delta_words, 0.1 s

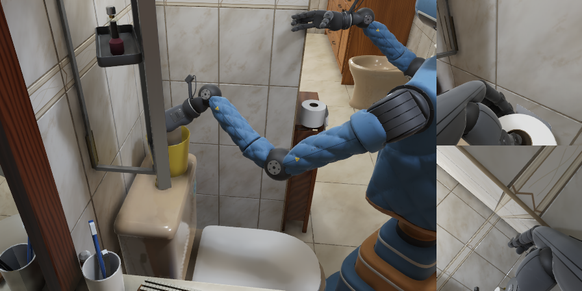R 316 399 1371, -72 6 -69, -69 4 73, 96, tips 17 -13 122, 29 106 124, 6 107 125, -18 107 121. L -195 667 1099, -43 76 48, 75 0 66, 20, tips 17 -28 123, 25 -64 124, 6 -65 124, -14 -62 121. Camera 1629, 0 56 83, 100 0 0

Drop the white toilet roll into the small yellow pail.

R right 0 tipaway 0 L right 1 up 1 tipaway 0 close 3t500501500i500499500m500499500r500499500
